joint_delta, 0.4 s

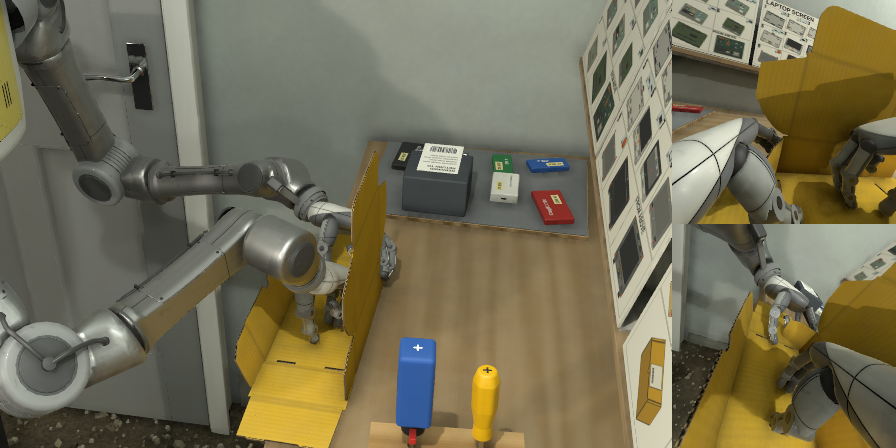R joints 37 19 -50 95 44 -63 -3, 586 65 19, 0 -1 -100, 43 90 -1, 35, tips 14 26 134, 25 76 135, 7 77 135, -10 43 71. L joints 4 16 -11 104 43 -39 25, 619 190 31, 27 -75 -61, -96 -14 -25, 72, tips 12 -7 133, 26 -96 136, 7 -95 136, -11 -43 71. Torso joints 823. Base. Camera 809 -995 880, -16 83 -53, 98 18 -1

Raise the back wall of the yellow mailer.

R504501502505502488507524t499490499i500521500m500515501r500500500 L496506487479522542454485t501496501i499513499m500503499r500500500 T498 B500500500
